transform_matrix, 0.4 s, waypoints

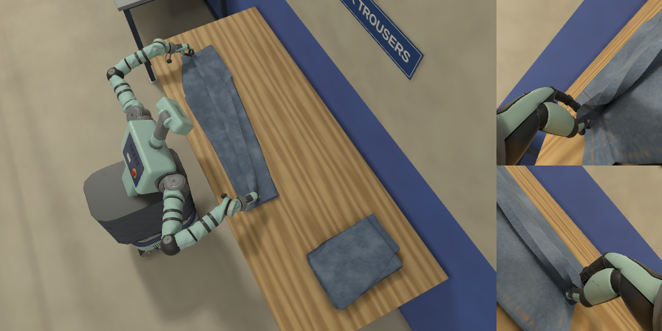R 505 -432 29, 30 3 -95, 95 11 30, 0, tips 15 29 105, 18 43 106, 3 39 107. L 560 557 30, 39 1 -92, -92 -1 -39, 0, tips 18 -41 102, 17 -57 104, 4 -33 103. Base. Camera 232 -1025 1710, 17 41 -90, 90 -43 -3
right matrix: -0.111 0.949 0.295 0.505 0.994 0.106 0.034 -0.432 0.001 0.297 -0.955 0.029; gripper: 0.000; thumb: 0.015 0.029 0.105; index: 0.018 0.043 0.106; middle: 0.003 0.039 0.107
left matrix: 0.008 -0.922 0.388 0.560 -1.000 -0.006 0.006 0.557 -0.003 -0.388 -0.922 0.030; gripper: 0.000; thumb: 0.018 -0.041 0.102; index: 0.017 -0.057 0.104; middle: 0.004 -0.033 0.103
base: 0.000 0.000 0.000

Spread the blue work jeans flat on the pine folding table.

right matrix: -0.111 0.949 0.295 0.505 0.994 0.106 0.034 -0.433 0.001 0.297 -0.955 0.029; thumb: 0.017 0.064 0.086; index: 0.016 0.021 0.094; middle: 0.005 0.026 0.098
left matrix: 0.008 -0.921 0.388 0.560 -1.000 -0.006 0.006 0.559 -0.003 -0.388 -0.921 0.030; thumb: 0.015 -0.048 0.098; index: 0.017 -0.052 0.103; middle: 0.005 -0.033 0.102
